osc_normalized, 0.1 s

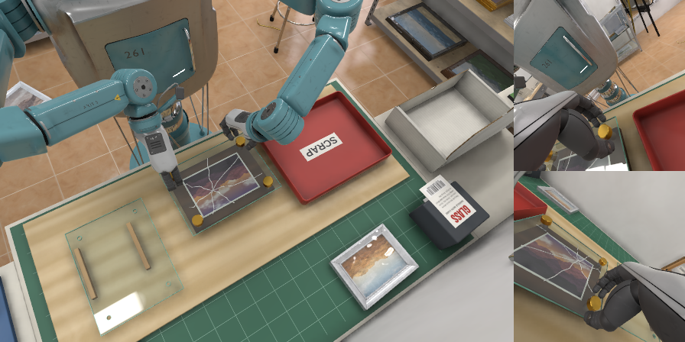R 399 -91 66, -1 1 -100, 98 -19 -1, 34, tips 15 22 124, 24 72 125, 7 72 125. L 398 98 66, -1 -1 -100, 94 34 -1, 35, tips 15 -22 124, 24 -71 125, 6 -72 125. Base. Camera 770 -130 768, -35 28 -89, 51 86 6

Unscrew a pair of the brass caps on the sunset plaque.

[0.003, 0.001, -0.001, -0.002, -0.004, -0.276, 0.28, 0.000, 0.000, 0.000, 0.000, 0.000, 0.000, 0.000, 0.000, 0.000, 0.005, 0.001, -0.001, 0.009, -0.009, -0.273, 0.28, 0.000, 0.000, 0.000, 0.000, 0.000, 0.000, 0.000, 0.000, 0.000, 0.000, 0.000, 0.000]
